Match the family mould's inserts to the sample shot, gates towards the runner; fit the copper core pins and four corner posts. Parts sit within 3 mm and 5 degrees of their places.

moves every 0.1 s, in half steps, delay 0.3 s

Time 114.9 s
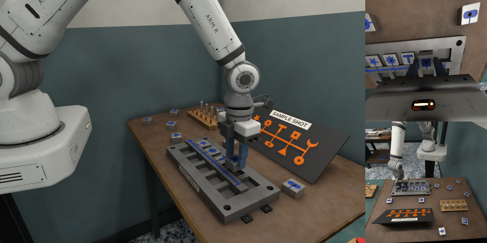C523 R532583374500600501545501411040e475451373

R496520498
R498522498
R500522500
R498524502
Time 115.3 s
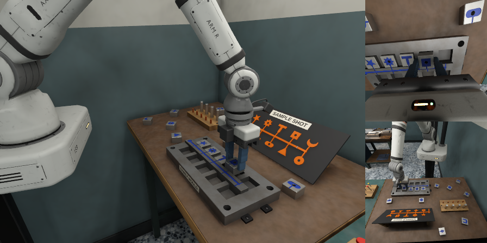C523 R532587374500600501545501411040e477453373

R500528502
R500532502
R498532502500500500500
R498530500
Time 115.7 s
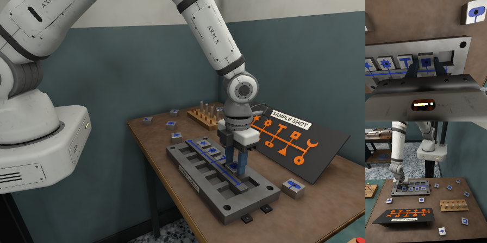C523 R532590374500600500545500411040e479455373

hold
hold
R498514500
R498502500
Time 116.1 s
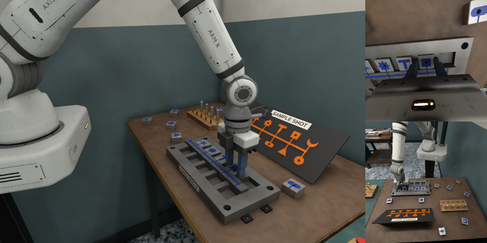C523 R532591374501600500545500411040e479456373

R498498500
R498500500500500502510
R498500500500500502506
hold
